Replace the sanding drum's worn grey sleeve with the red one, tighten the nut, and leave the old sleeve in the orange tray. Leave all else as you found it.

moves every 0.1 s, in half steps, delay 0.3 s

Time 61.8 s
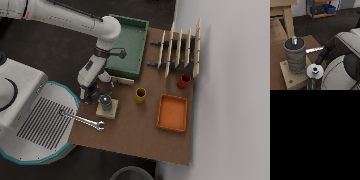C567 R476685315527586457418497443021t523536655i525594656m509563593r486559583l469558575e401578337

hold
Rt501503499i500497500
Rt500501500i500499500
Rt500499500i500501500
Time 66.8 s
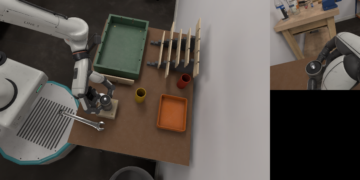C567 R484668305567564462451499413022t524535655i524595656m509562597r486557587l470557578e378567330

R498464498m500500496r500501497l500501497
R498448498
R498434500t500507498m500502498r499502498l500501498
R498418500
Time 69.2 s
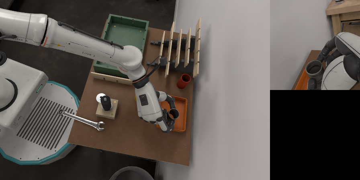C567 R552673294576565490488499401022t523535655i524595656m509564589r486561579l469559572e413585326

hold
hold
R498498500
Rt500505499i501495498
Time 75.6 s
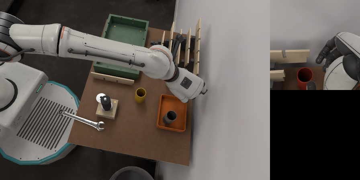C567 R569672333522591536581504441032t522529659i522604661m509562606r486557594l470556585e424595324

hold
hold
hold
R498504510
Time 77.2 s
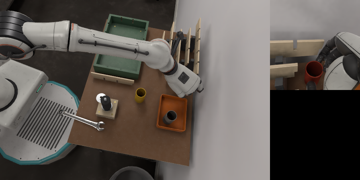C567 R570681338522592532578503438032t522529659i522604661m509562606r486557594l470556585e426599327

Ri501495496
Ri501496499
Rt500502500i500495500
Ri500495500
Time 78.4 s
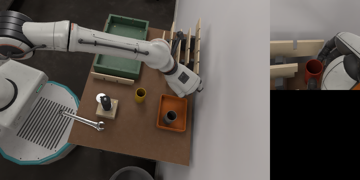C567 R570681338522592532578503437020t524536654i524596656m509561602r486557591l470556582e426598327

Rt500506499m500500496r500501496l500501497
R496496497m500500496r500501496l500501497
R496490489
R495484479m500501496r499501497l500501497
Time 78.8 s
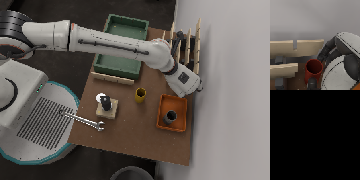C567 R570681338522592532578503437020t524537654i524595656m509561596r486557586l470557577e426598327

R493484470
R491488466
R491490466m500502498r500502498l500501499
R492490472
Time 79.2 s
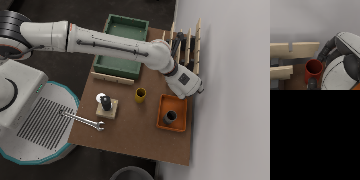C567 R570679336522592532578503437020t524537655i524595656m509562592r486558582l470558574e426598326

R494494485
Rr499502499
hold
hold
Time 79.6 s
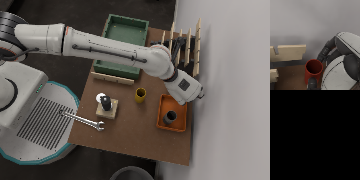C567 R569677329522592532578503438021t524537655i524595656m509564589r486560580l469560572e424596323

R493474495501502496500
R487450490503506492500
R476424486504512490500
R462418484504518490500
R440420484501526492500
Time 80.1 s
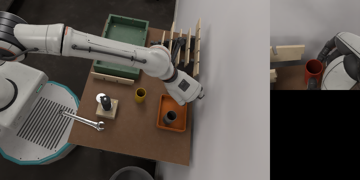C567 R568676329523592533578503437021t524537655i524595656m509564589r485561579l469560572e423595323

R421434485500532498500
R415444488500536500500
R415450488500536502500
R413456488499536504500
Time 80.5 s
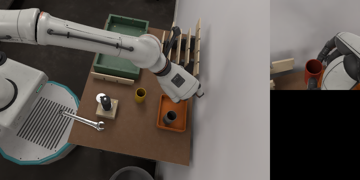C567 R561659325534589531568499427021t524537655i524595656m509564589r485561579l469560572e411583323

R411462485499536504500
R412472483499536504500
R412482483499536504500
R410490481499538504500
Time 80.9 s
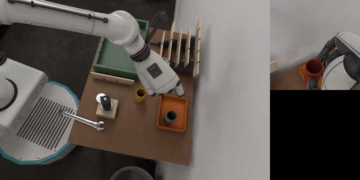C567 R540647321543588520543499410021t524537655i524595656m509564589r485561579l469560572e391571326

R410494481499538504500
R412496481499536504500
R412496481499536504500
R414498482499536504500
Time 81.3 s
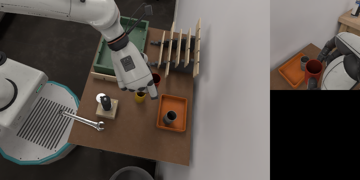C567 R524643317547588509520500402021t524537655i524595656m509564589r485561579l469560572e382568326

R414498482499538504500
R412498479499538504500
R414498480499536504500
R422504483499534504500
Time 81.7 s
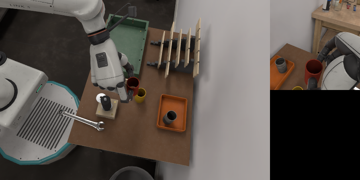C567 R505643312548588496493500400021t524537655i524595656m509564589r485561579l469560572e374566325

R437514488499528504500
R463524492499516504500
R487530496
R496520497
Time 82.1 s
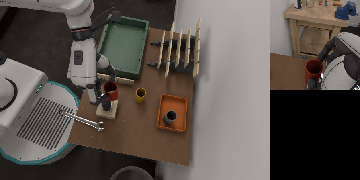C567 R487642307545588484467500406021t524537655i524595656m509564589r485561579l469560572e367565324

R498506498502502502500
hold
hold
R498500500
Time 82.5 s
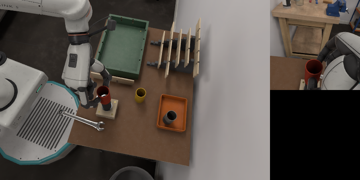C567 R482648306542588481460499408021t524537655i524595656m509564589r485561579l469560572e368565325

R500502500
R500504500
R498506500
R498508500
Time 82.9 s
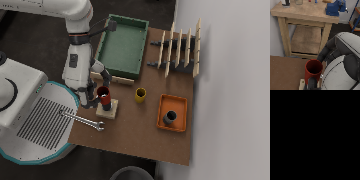C567 R482648306542589481460499409021t524537655i524595656m509564589r485561579l469560572e368565325

R498508500
R498508498
R498508498
R498508498
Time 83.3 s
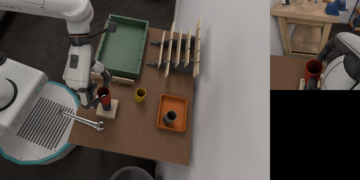C567 R482649306542589481459499409021t524537655i524595656m509564589r485561579l469560572e369565325

R498508500
R498506500
hold
hold
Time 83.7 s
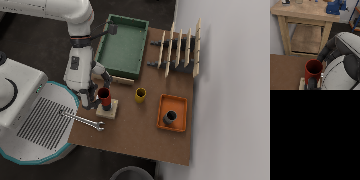C567 R482651306542589481460499409021t524537655i524595656m509564589r485561579l469560572e369565325

hold
R498514498
R498528498
R498534500
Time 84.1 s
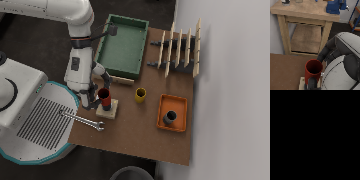C567 R482652306542589481460499409021t524537655i524595656m509564589r485561579l469560572e370565325

R498532500
R498532498
R498534498
R496534499
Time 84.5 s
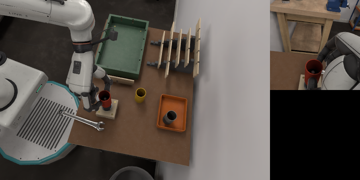C567 R482659306542589481460499409021t524537655i524595656m509564589r485561579l469560572e371566326

R498530500
R498522498
R498514498
R496506499
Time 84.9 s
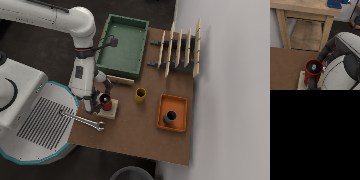C567 R482667306542589481459499409021t524537655i524595656m509564589r485561579l469560572e375566327

R496502499500500500500
hold
hold
R498498500
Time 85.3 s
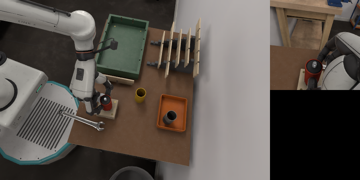C567 R482669306542589481460499409021t524537655i524595656m509564589r485561579l469560572e376566327

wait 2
R498500498
Rt500504499i500497499
Rt500501500i500499500
Rt500499500i500501500
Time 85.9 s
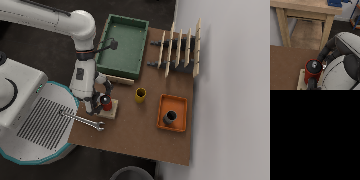C567 R482669306542589481460499409021t524537655i524595656m509564589r485561579l469560572e376566327

Rt500498500i500501500
Rt500498500i500502500
Rt500497500i500503500
Rt497494505i498507505m500499505r500498503l501498503
Rt498495504m500499508r500499505l500498504
Rm500499508r501495507l501497508
